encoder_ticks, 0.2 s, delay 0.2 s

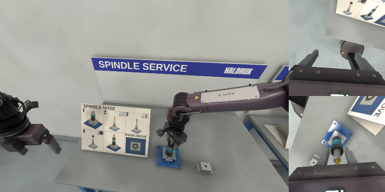R joints 112 31 -130 105 -58 11 -138, 467 -157 155, 0 0 -100, 88 48 0, 45. L joints 0 131 0 127 -62 32 135, 362 363 314, 0 0 -100, 0 -100 0, 110. Torso joints 842. Base. Camera 143 -2 718, 80 -3 -61, -3 -100 0
3322,2403,574,3242,1383,2172,475,45,2049,3536,2048,3492,1337,2407,3583,110,842,0,0,2048

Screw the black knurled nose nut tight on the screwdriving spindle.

3323,2402,572,3241,1383,2175,466,5,2049,3536,2048,3493,1337,2407,3583,110,842,0,0,2048
